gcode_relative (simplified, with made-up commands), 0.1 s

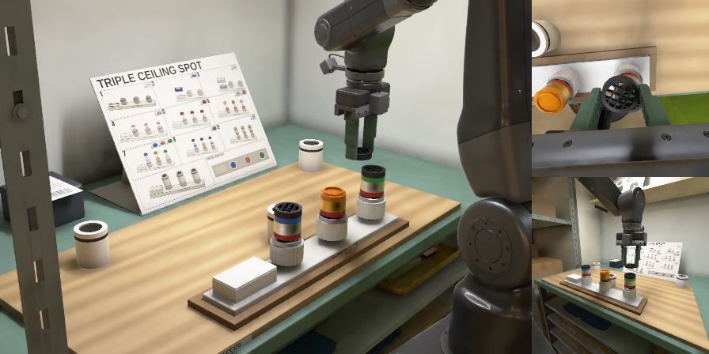R 452 -146 177, 0 -1 -100, 9 -100 1, 44. Base. Camera -293 792 574, 68 -64 -36, -68 -73 1

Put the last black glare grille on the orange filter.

G91 G1 X-7.4 Y22.9 Z2.9 A0.0 B0.0 C0.0 S32.9
